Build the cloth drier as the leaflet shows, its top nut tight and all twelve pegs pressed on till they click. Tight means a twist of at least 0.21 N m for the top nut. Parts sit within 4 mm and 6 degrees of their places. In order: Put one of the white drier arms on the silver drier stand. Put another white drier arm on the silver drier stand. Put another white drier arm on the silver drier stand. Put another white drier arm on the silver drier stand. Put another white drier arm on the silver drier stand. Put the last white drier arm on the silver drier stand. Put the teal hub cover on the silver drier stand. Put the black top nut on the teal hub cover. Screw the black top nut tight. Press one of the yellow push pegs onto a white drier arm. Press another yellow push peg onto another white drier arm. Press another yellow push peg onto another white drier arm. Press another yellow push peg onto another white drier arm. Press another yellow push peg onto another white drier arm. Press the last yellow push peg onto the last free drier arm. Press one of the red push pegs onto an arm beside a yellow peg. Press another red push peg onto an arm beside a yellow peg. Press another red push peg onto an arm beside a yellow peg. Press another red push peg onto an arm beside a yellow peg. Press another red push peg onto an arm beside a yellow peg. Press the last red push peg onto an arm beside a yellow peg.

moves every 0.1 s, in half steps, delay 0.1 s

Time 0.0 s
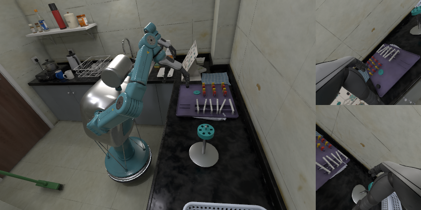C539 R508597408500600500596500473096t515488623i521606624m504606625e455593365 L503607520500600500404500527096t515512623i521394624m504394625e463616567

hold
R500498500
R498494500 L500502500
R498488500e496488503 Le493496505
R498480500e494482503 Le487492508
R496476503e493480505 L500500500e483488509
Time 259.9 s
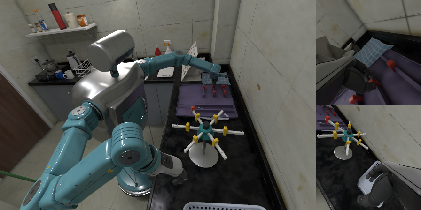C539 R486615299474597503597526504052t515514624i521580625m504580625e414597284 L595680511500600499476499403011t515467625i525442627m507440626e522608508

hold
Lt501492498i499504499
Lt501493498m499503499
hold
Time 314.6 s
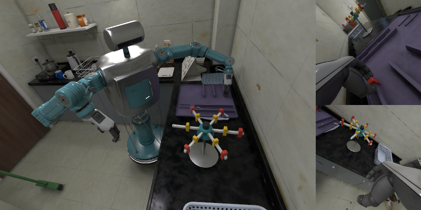C539 R429615349479597515586526455052t515514624i521580625m504580625e359596372 L610680486501600498522502598021t515471624i524435625m507434625e559607538

hold
Lt500498500i500501500m500502500
Lt500496500i500503500m500504500
Lt500496500
Lt500496500i500503500m500504500
Lt500496500i500503500m500504500
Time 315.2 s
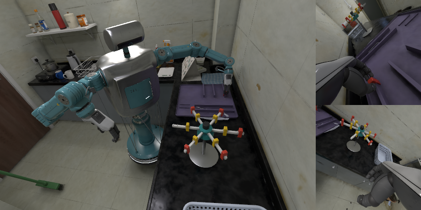C539 R429615349479597515586526455052t515514624i521580625m504580625e359596372 L610680486501600498522502598015t515468624i524438625m507438625e559607538

Li500503500m500504500
Lt500501500i500504500m500502500
Lt500498499i499500500
Lt501493498i499501499m499502499
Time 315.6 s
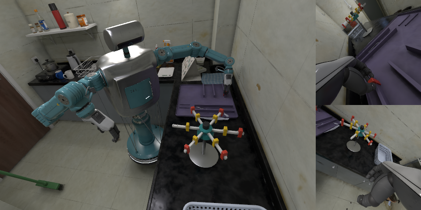C539 R429615349479597515586526455052t515514624i521580625m504580625e359596372 L610680486501600498522502598012t515468625i524440625m507440625e559607538

hold
L500498500
L500490500i500503500m500503499
L500480500t500495499
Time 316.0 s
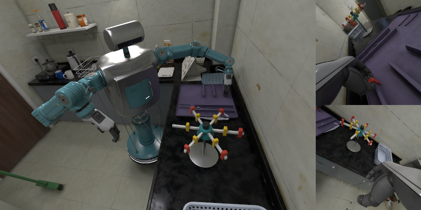C539 R429615349479597515586526455052t515514624i521580625m504580625e359596372 L610680486501600498522502598011t515465624i524439625m506440625e559607538

L500468500
L500462500
L500472500
hold
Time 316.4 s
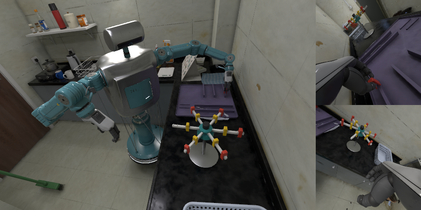C539 R429615349479597515586526455052t515514624i521580625m504580625e359596372 L610673486501600498522502598010t515466624i524440626m506440625e558605540

hold
hold
L498474499500498500500
L495442496500492500500
L490416490500486500500
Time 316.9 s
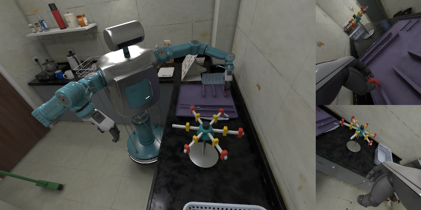C539 R429615349479597515586526455052t515514624i521580625m504580625e359596372 L609670486500600498521502598010t515466624i524440626m506440625e558603541

L482402481500482500500
L469394468500476500500
L459390455499472502500
L448394444499472502500
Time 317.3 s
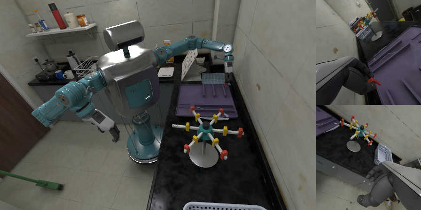C539 R429615349479597515586526455052t515514624i521580625m504580625e359596372 L604647480501600499505501600010t515466624i524440626m506440625e552594550

L440404437500472503500
L432416428500470503500
L427424422499468502500
L420436417499466502500
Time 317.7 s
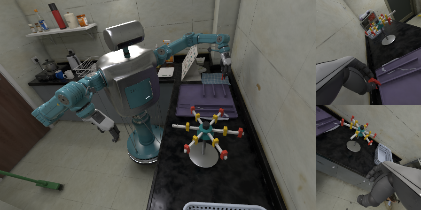C539 R429615349479597515586526455052t515514624i521580625m504580625e359596372 L593629468501600499486501599010t515466624i524440626m506440625e551591551

L418448413499466502500
L417460409499468502500e550558404
L413470406499466502500e549554376
L411478407500466500500e540540359
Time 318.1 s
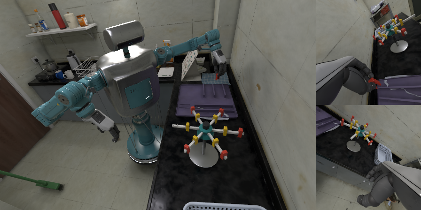C539 R429615349479597515586526455052t515514624i521580625m504580625e359596372 L575617450501600499463501593010t515466624i524440626m506440625e559600538

L409488405500466500500e526524345
L409494403499466502500e510498348
L407500404500466503500e498466361
L407500404502468501500e485442371
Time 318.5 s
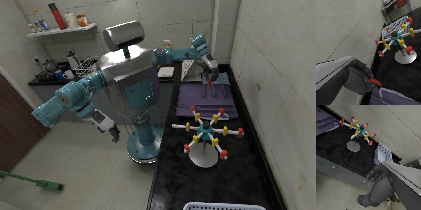C539 R429615349479597515586526455052t515514624i521580625m504580625e359596372 L556614429501600499440501580010t515466624i524440626m506440625e565605506

L409500405500468500500e470428377
L409500405499468502500e455420383
L409502405499468502500e438416388
L409502405500470500500e420412394
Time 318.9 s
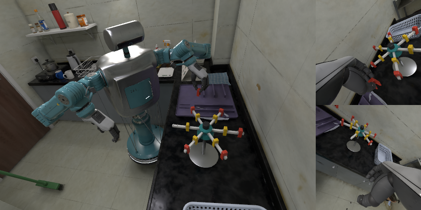C539 R429615349479597515586526455052t515514624i521580625m504580625e359596372 L536614408500600500423500563010t515466624i524440626m506440625e559590478

L409500405500472500500e406414400
L412500408497472500500e393428413
L418502413497474500500e388454419
L428508423499478502500
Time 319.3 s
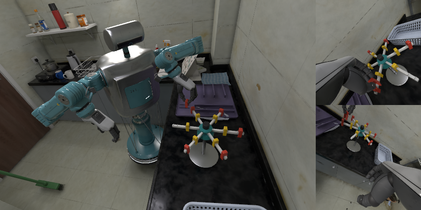C539 R429615349479596515586526455052t515514624i521580625m504580625e359596372 L514614385501600501409501542010t515466624i524440626m506440625e532570452

L440520437499482502500
L455536454499486502500
L471542469499490502500
L484538485t499495499i499503499
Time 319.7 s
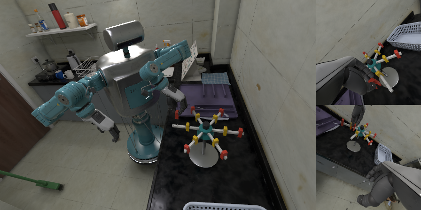C539 R429615349479597515586526455052t515514624i521580625m504580625e359596372 L504618374501600501405500531010t515466624i524440626m506440625e519573443

L492528494
L497516498
hold
hold
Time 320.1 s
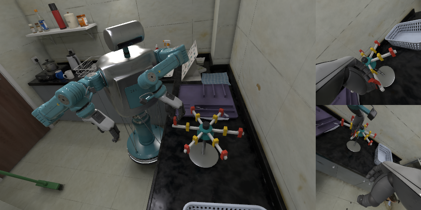C539 R429615349479597515586526455052t515514624i521580625m504580625e359596372 L501624372500600500404500529010t514466625i523440625m506440625e517577440

hold
L499504502496504499500t500493498
L499510502494506498500t501488496i499505498m500506497
L502516501t501485495i499506498m500507497
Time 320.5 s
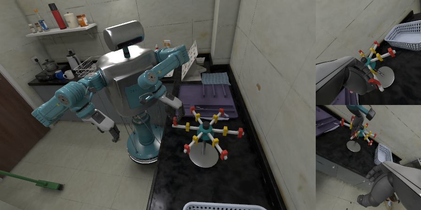C539 R429615349479597515586526455052t515514624i521580625m504580625e359596372 L501625372501600498405502531010t514465624i523440625m506440625e518577441

L502518501t501484495i499508498m499508497
L500520500t501485495
L500520500
L500520500i499507497m500509496
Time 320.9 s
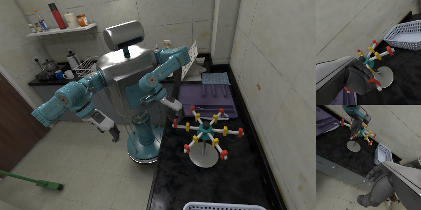C539 R429615349479597515586526455052t515514624i521580625m504580625e359596372 L501629372501600497405502531009t514465624i523441626m506441625e519579441

L500520500
L500518500
L500516500
L500516500
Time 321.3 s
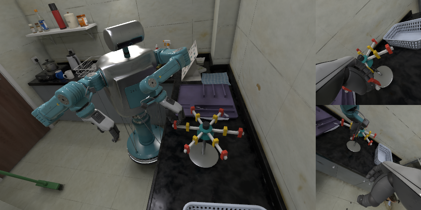C539 R429615349479597515586526455052t515514624i521580625m504580625e359596372 L501632372501600498405502531009t514465624i523441625m507441625e520581440

L500514500
L500512500
hold
hold
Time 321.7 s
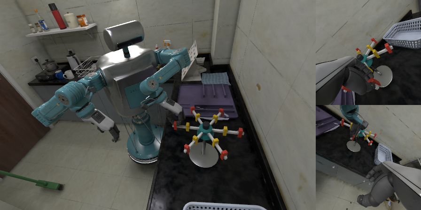C539 R429615349479597515586526455052t515514624i521580625m504580625e359596372 L501633372501600497405502531009t514465624i523441625m507441625e520581440

L500504500t502489497i499505499m499506498
L500500500t501496499i500502500m500502500
L500498500t500501500i500499500m500499500
L500498500t500501500
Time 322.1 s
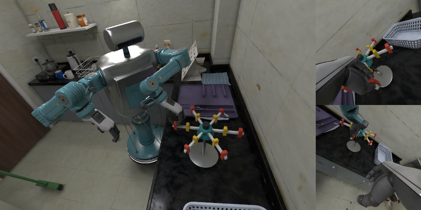C539 R429615349479597515586526455052t515514624i521580625m504580625e359596372 L501632372501600498405502531010t514466624i524441625m507441625e520581440

L500496500t500502500i500498500m500498500
L500490500t500502500i500498500m500498500
L500482500t500505500i500495500m500495500
L500476500
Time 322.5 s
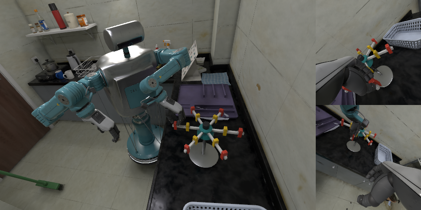C539 R429615349479597515586526455052t515514624i521580625m504580625e359596372 L501631372501600498405502531015t514468625i524438625m507438625e520581440

L500474500t501503500i500497500
L500470500
L499456504t501506500i500494500m499494500
L497440513t500512500i500488500m499488500
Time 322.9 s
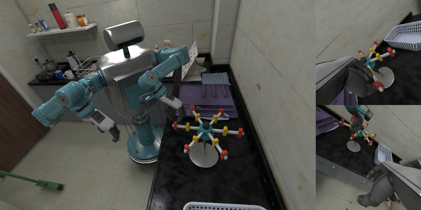C539 R429615349479597515586526455052t515514624i521580625m504580625e359596372 L501625372501600498405502531022t515472625i524435625m507434625e519578441

L497432533t500513500i500487500m500487500e509450525
L494434549m500491500e512428540
L496450560500500500500e514428544
L495470562e514436547
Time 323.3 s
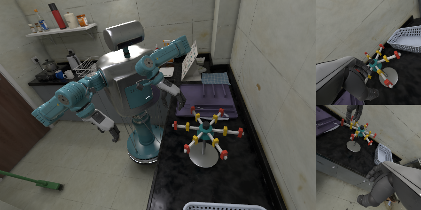C539 R429615349479597516586526455052t515514624i521580625m504580625e359596372 L500610382501600497405502532049t515485625i524421625m506421625e521564448

L495486558e515454540
L496496548e512470530
L497500526
L498500509
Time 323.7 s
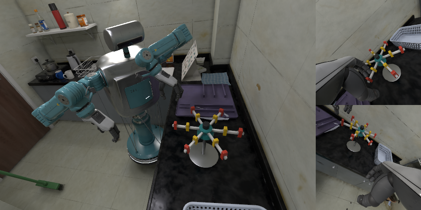C539 R429615349479597516586526455052t515514624i521580625m504580625e359596372 L499608392501600497405502532049t515485625i524421625m506421625e524557455

hold
L500500500
hold
hold
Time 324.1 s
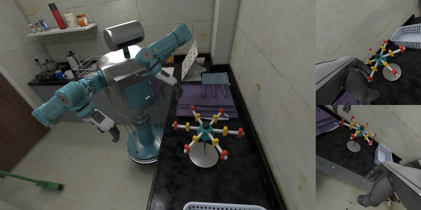C539 R429615349479597515586526455052t515514624i521580625m504580625e359596372 L499608392501600497405502532049t515485625i524421625m506421625e524557455

hold
hold
hold
hold
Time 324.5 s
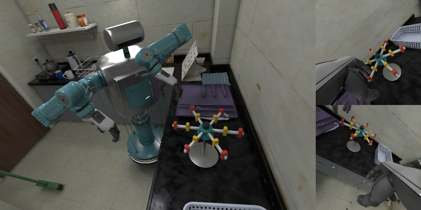C539 R429615349479597515586526455052t515514624i521580625m504580625e359596372 L499608392501600497405502532049t515485625i524421625m506421625e524557455

done
